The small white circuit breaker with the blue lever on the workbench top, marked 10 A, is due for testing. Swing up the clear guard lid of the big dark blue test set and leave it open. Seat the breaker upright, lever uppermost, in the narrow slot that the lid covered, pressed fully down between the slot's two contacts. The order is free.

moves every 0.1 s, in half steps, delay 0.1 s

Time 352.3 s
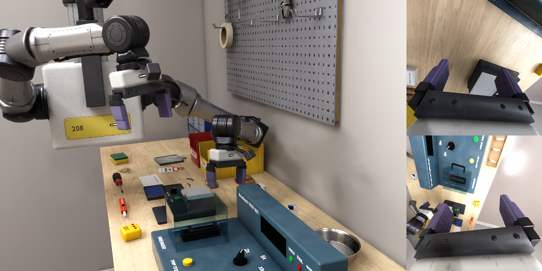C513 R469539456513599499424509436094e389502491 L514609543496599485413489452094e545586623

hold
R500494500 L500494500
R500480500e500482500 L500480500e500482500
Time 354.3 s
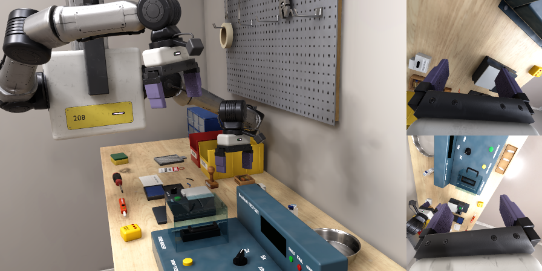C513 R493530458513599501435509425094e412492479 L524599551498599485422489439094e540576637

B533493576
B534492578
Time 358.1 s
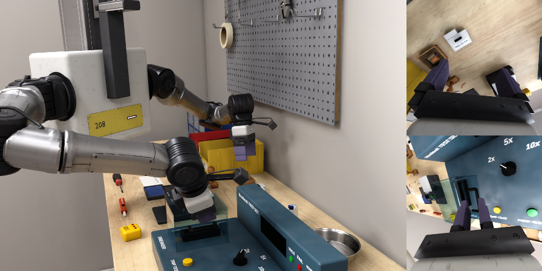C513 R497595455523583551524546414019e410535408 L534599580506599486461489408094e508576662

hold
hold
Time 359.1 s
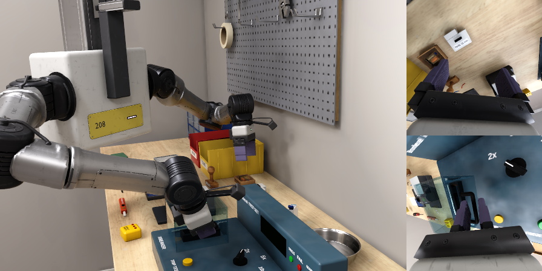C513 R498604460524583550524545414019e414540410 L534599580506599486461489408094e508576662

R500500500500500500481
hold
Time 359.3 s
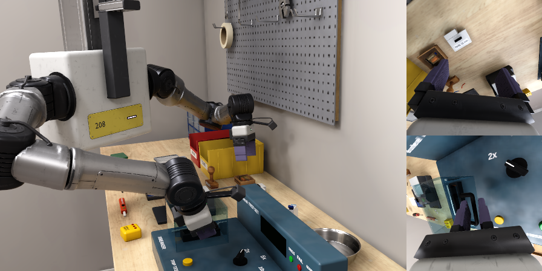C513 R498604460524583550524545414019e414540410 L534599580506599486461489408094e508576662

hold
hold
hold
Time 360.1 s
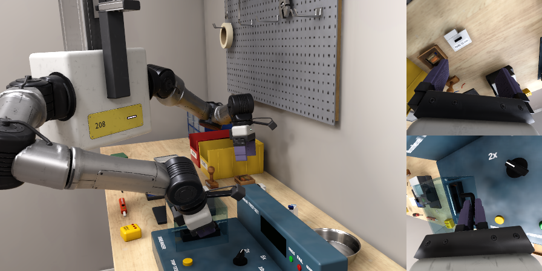C513 R498603461524583550524544414007e414538410 L534599580506599486461489408094e508576662

R490448536500498500500
R487446546498498500500
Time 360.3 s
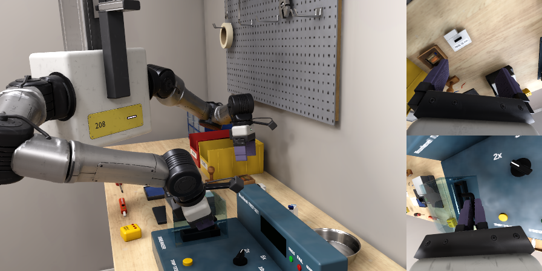C513 R497598464524584549524544413008e414535409 L534599580506599486461489408094e508576662

R485448554e508462500
R483456562500498500500
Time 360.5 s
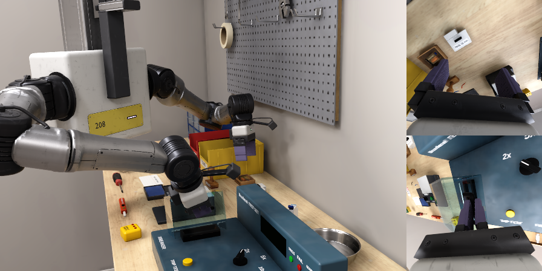C513 R496592468524585547524542413007e415531409 L534599580506599486461489408094e508576662

R481462566500498500500
R481472570500498500500
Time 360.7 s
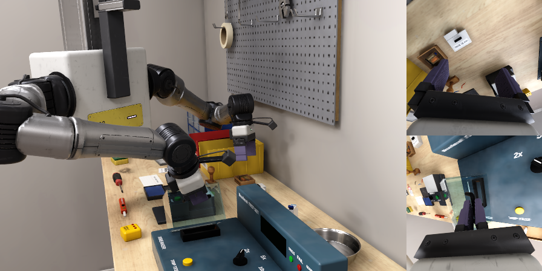C513 R494587475525585547524541412007e416528410 L534599580506599486461489408094e508576662

R479478574498498500500
R479488576
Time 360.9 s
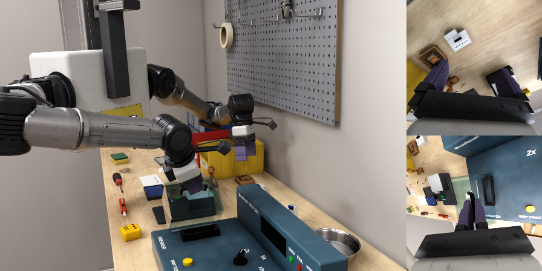C513 R492585482525585546524540412007e419525411 L534599580506599486461489408094e508576662

R479496576500498500500
R479506574500498500500e546490517
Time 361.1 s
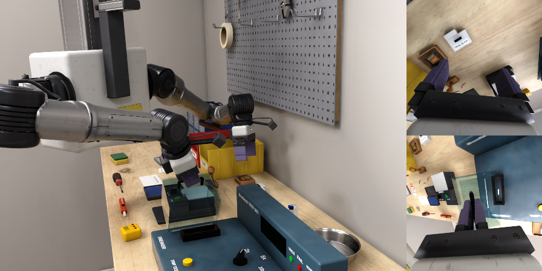C513 R490583490526586545525539411007e424524412 L534599580506599486461489408094e508576662

R479512572498498500500
R483518564
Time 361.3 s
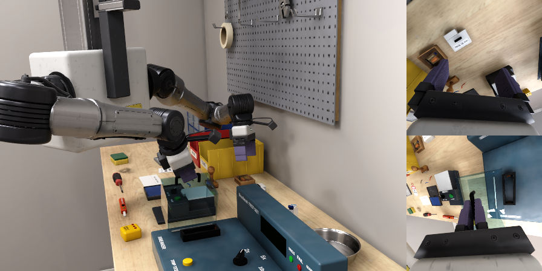C513 R487584498526586544525538411007e429523415 L534599580506599486461489408094e508576662

R485520556500498502500
R489518542
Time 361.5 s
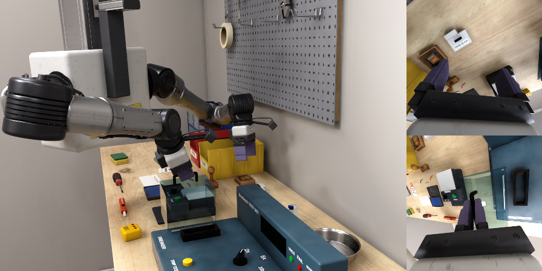C513 R486586504526586543525537411008e434525417 L534599580506599486461489408094e508576662

R492514528502498502511
R496506514
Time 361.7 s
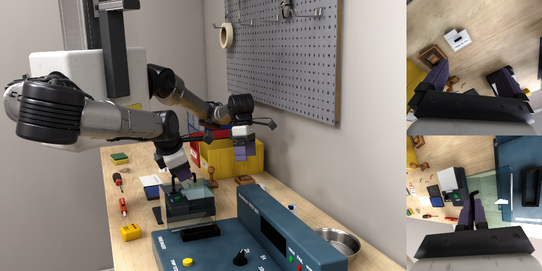C513 R484588508526586543525537410007e436527418 L534599580506599486461489408094e508576662

R498502506
hold
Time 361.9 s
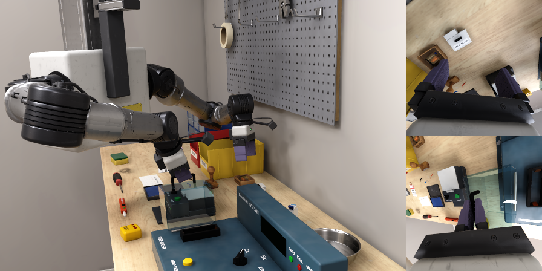C513 R484589509526586543525537411010e437527418 L534599580506599486461489408094e508576662

hold
R500500500500500500500
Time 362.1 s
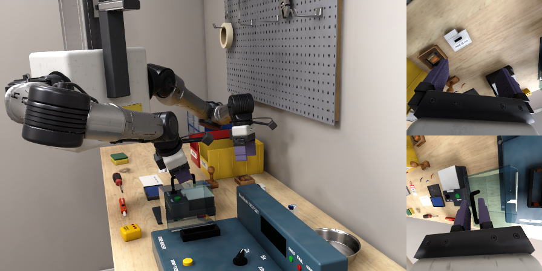C513 R484589509526586544525538411018e437527418 L534599580506599486461489408094e508576662

hold
hold
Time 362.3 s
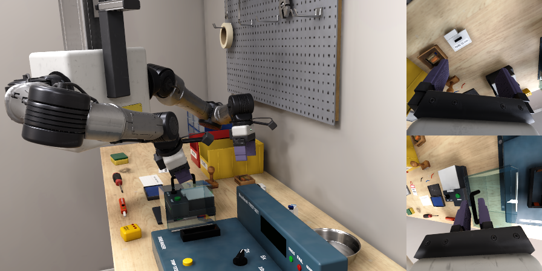C513 R484589509526586544525538411018e437527418 L534599580506599486461489408094e508576662

R494484492
R494468484500498500500e482468494
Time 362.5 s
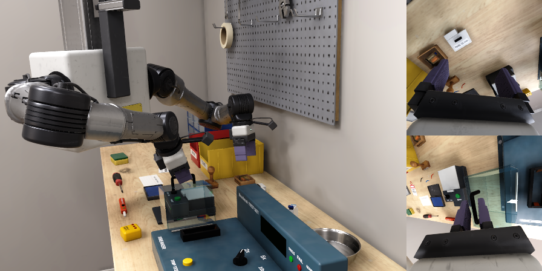C513 R484589509526586544525538411018e436527418 L534599580506599486461489408094e508576662

R512462482496492498500
R536466488492482496522
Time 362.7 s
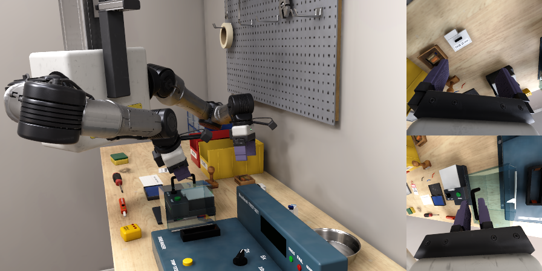C513 R483585507525586544526537411018e435522418 L534599580506599486461489408094e508576662

R566472499490474492500
R588482505490470490500
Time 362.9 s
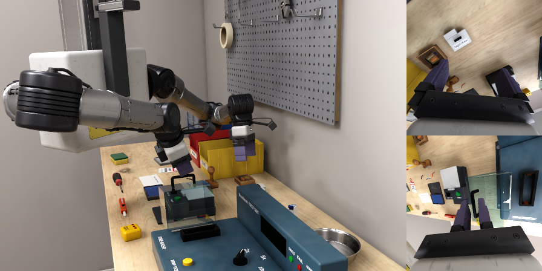C513 R488581506524587543534534412018e438519420 L534599580506599486461489408094e508576662

R600492507490468490500
R602500507490470488500
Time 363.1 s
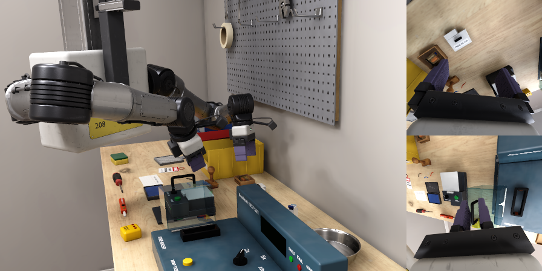C513 R498580507522588542545529416028e444519424 L534599580506599486461489408094e508576662

R604506509492470488500
R602512507492470488500
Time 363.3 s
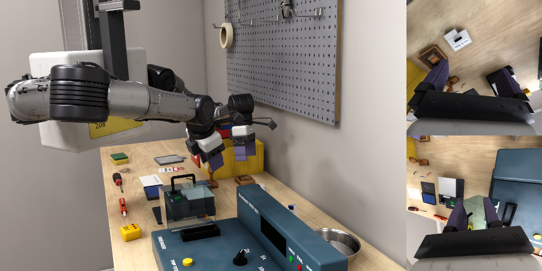C513 R509580508521589541555524420040e451521428 L534599580506599486461489408094e508576662

R602520507492472488500
R602524505494472486500e555532551
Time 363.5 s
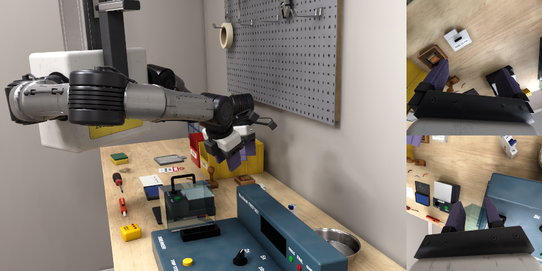C513 R520581508520589541565520426040e457525433 L534599580506599486461489408094e508576662

R600532505494472486500
R598538505494472484500
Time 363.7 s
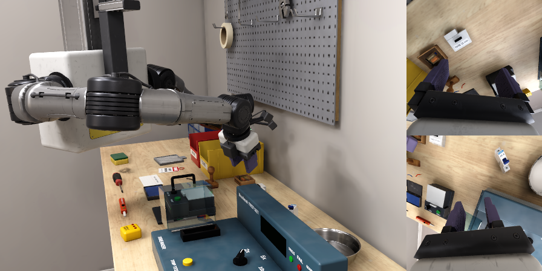C513 R531584509519589542573515433040e462529439 L534599580506599486461489408094e508576662

R592548505494470484500
R588556503496470484500
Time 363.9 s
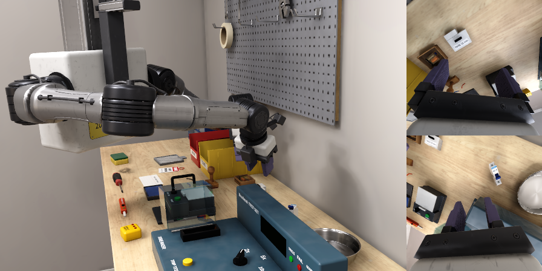C513 R541588510520589542580510441040e467534446 L534599580506599486461489408094e508576662

R574564503496474486500
R558570503498478488500
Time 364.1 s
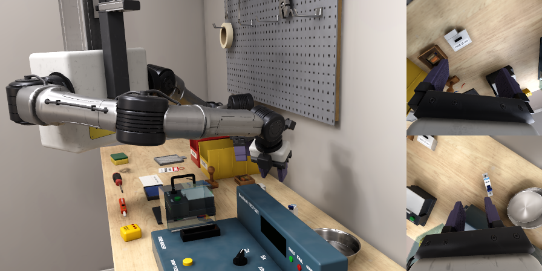C513 R550594510519588543587505451040e471541453 L534599580506599486461489408094e508576662

R536560504498486492500
R518546504
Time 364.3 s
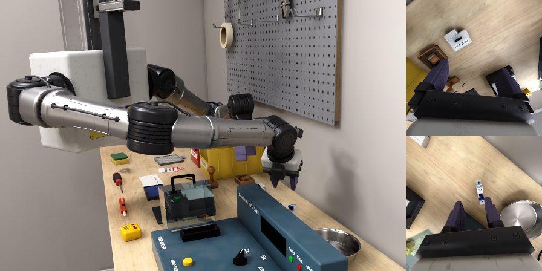C513 R556601511519588544590502457040e474546458 L534599580506599486461489408094e508576662

R506526500
hold
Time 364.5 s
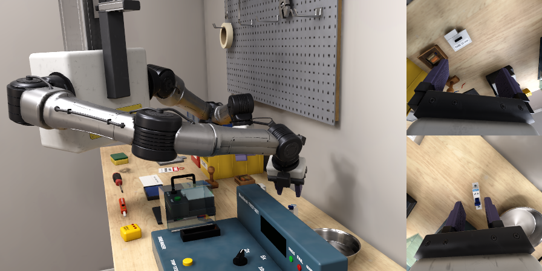C513 R557605511519588544591501458040e474548460 L534599580506599486461489408094e508576662

R500500498500500498500
R500500500
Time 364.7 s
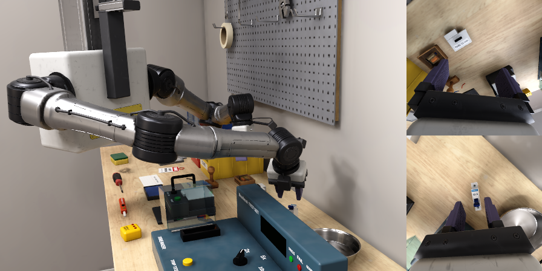C513 R557606511520588544591501458040e474548460 L534599580506599486461489408094e508576662

hold
R500504502
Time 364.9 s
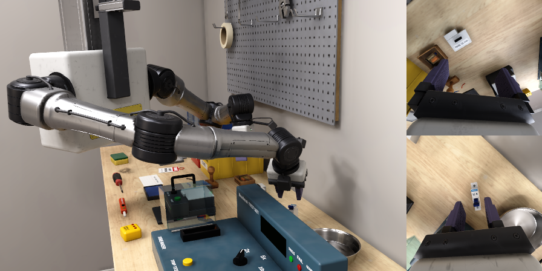C513 R557605511520588544591500458040e474548460 L534599580506599486461489408094e508576662

R504516508
R508532514
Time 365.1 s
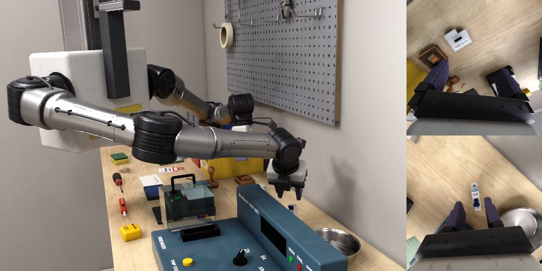C513 R557606511520588544591500458040e474549461 L534599580506599486461489408094e508576662

R510550520
R510560518
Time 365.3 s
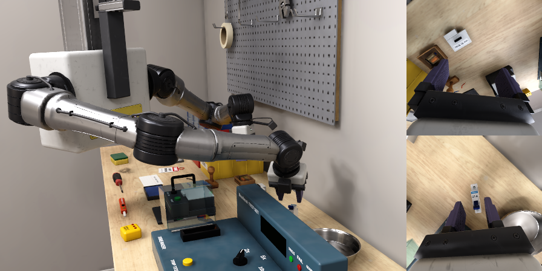C513 R558610513520588544591500458040e475552464 L534599580506599486461489408094e508576662

R508556516
R506546510
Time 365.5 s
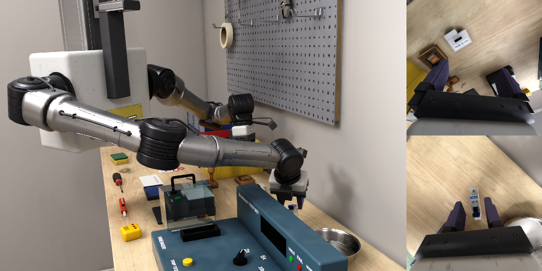C513 R559617515520588544591500458040e476556469 L534599580506599486461489408094e508576662

R504536506
R502530504
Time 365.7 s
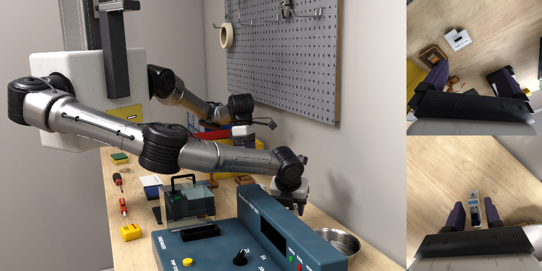C513 R560621516520588544591500458040e476559471 L534599580506599486461489408094e508576662

R502518502
hold
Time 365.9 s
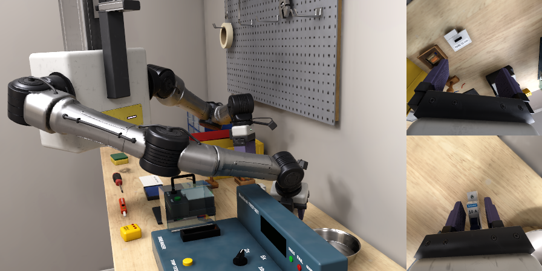C513 R560624516520588544591500458040e476560473 L534599580506599486461489408094e508576662

hold
R500498498498500500460
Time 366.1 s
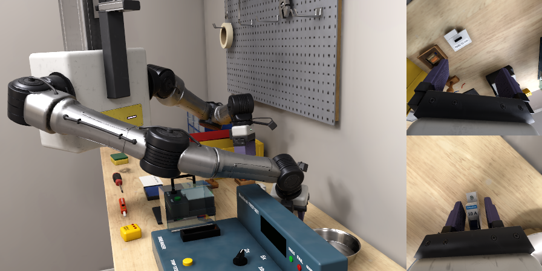C513 R560624516520588544591500458040e476560473 L534599580506599486461489408094e508576662

hold
R500500500500500500500
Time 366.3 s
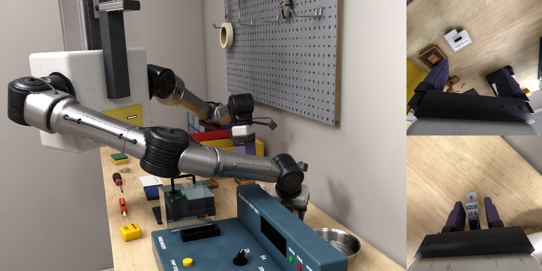C513 R560624516520588543591500458040e476560473 L534599580506599486461489408094e508576662

hold
hold
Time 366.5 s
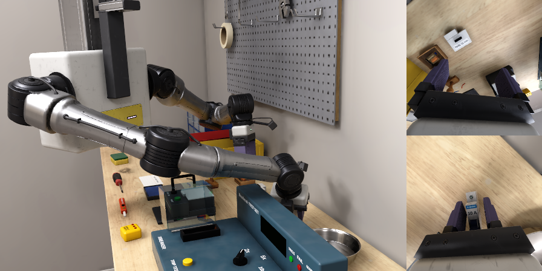C513 R560624516520588543591500458027e476560473 L534599580506599486461489408094e508576662

hold
hold
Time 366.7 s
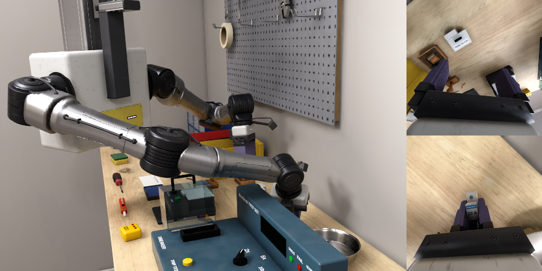C513 R560624516520588544591500458017e476560473 L534599580506599486461489408094e508576662

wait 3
R498478500
R498452500
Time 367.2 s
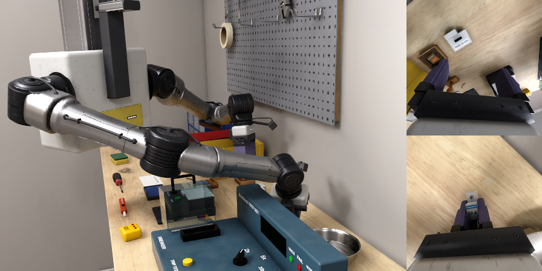C513 R560624516520588544591500458017e476559472 L534599580506599486461489408094e508576662

R498424494500504500500
R492406490500508500500
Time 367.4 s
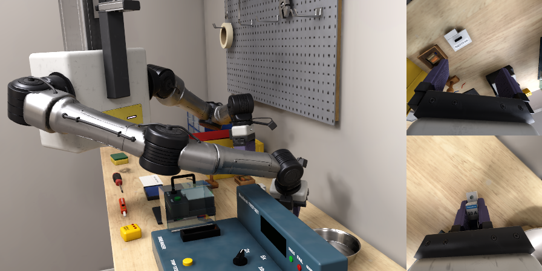C513 R560618516520588543591500458017e476555468 L534599580506599486461489408094e508576662

R484396488500512500500
R476396484500514500500
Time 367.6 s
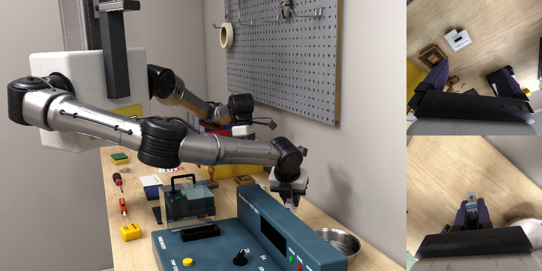C513 R558607515522588542589499454017e475547461 L534599580506599486461489408094e508576662

R470398478502516500500
R462400474502518500500e469420434
